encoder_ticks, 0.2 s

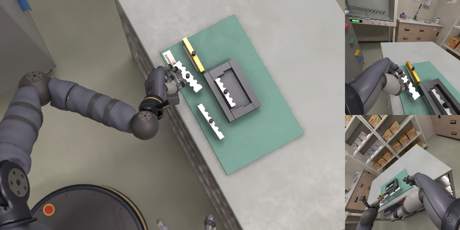R joints 32 19 -40 140 24 -82 115, 430 43 260, 14 94 -32, 94 -23 -26, 96, tips 15 -12 123, 21 106 124, 4 106 125, -13 107 122, -28 104 102. L joints 18 51 -29 117 -3 -100 143, 531 419 85, 70 11 -70, 15 -99 0, 8, tips 15 -31 124, 15 -63 126, 7 -43 74, -10 -41 66, -21 -39 59. Torso joints 666. Camera 424 111 1327, 4 17 -99, 96 -28 0
2415,2270,1596,3645,2319,1119,3359,96,15,-12,123,21,106,124,4,106,125,-13,107,122,-28,104,102,2249,2627,1717,3375,2016,911,3676,8,15,-31,124,15,-63,126,7,-43,74,-10,-41,66,-21,-39,59,666

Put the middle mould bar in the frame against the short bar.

2415,2270,1596,3646,2319,1119,3359,96,15,-12,123,21,106,124,4,106,125,-13,107,122,-28,104,102,2260,2607,1706,3329,2001,942,3674,8,16,-31,125,15,-63,126,7,-43,74,-10,-41,65,-21,-39,59,666
